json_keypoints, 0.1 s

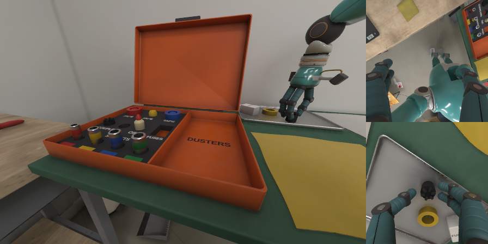R 209 -622 935, 0 -1 -100, 40 92 -1, 42, tips 0 -30 145, 12 29 147, -12 29 147. L 290 233 1353, 0 0 -100, 0 -100 0, 126, tips 0 75 145, 12 -74 147, -12 -74 147. Base. Head -43 23. Camera 176 -63 1072, 67 -63 -39, -68 -73 0
{"right": {"points": [208.6, -620.8, 1054.7, 196.2, -650.1, 934.9, 221.0, -593.7, 934.4], "thumb": [0.0, -29.8, 145.5], "index": [11.5, 28.9, 146.7], "middle": [-11.5, 28.8, 146.6]}, "left": {"points": [289.7, 233.3, 1472.6, 289.6, 160.4, 1352.6, 289.5, 306.5, 1352.7], "thumb": [0.0, 75.1, 145.4], "index": [11.5, -74.1, 146.5], "middle": [-11.5, -74.1, 146.5]}, "base": [0.0, 0.0, 0.000], "head": [-0.750, 0.400]}

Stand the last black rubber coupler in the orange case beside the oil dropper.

{"right": {"points": [208.7, -620.7, 1055.0, 197.7, -646.9, 935.2, 219.7, -596.8, 934.8], "thumb": [0.0, -24.8, 145.5], "index": [11.5, 23.9, 146.7], "middle": [-11.5, 23.8, 146.5]}, "left": {"points": [289.9, 233.4, 1472.4, 289.8, 160.5, 1352.3, 289.7, 306.6, 1352.5]}}
